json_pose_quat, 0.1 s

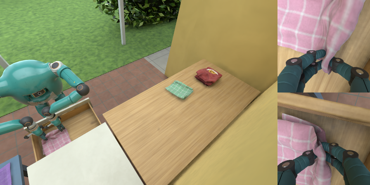R 420 -103 692, 15 0 -99, -95 -27 -14, 0, tips 0 -15 145, 12 1 147, -12 3 146. L 415 30 692, 16 0 -99, -95 -28 -15, 0, tips 0 13 145, 12 -4 146, -12 -1 146. Base. Camera 1180 265 1763, -52 39 -76, 58 81 2
{"right": {"position": [0.420, -0.103, 0.692], "rotation": [0.046, -0.795, 0.603, -0.058], "gripper": 0.000, "thumb": [0.000, -0.015, 0.145], "index": [0.012, 0.001, 0.147], "middle": [-0.012, 0.003, 0.146]}, "left": {"position": [0.415, 0.030, 0.692], "rotation": [0.047, -0.796, 0.600, -0.065], "gripper": 0.000, "thumb": [0.000, 0.013, 0.145], "index": [0.012, -0.004, 0.146], "middle": [-0.012, -0.001, 0.146]}, "base": [0.000, 0.000, 0.000]}

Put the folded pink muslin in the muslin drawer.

{"right": {"position": [0.409, -0.102, 0.679], "rotation": [0.048, -0.794, 0.603, -0.061], "thumb": [0.000, 0.004, 0.136], "index": [0.012, -0.014, 0.139], "middle": [-0.012, -0.011, 0.139]}, "left": {"position": [0.404, 0.030, 0.680], "rotation": [0.050, -0.796, 0.599, -0.068], "thumb": [0.000, -0.006, 0.136], "index": [0.012, 0.010, 0.139], "middle": [-0.012, 0.012, 0.139]}}
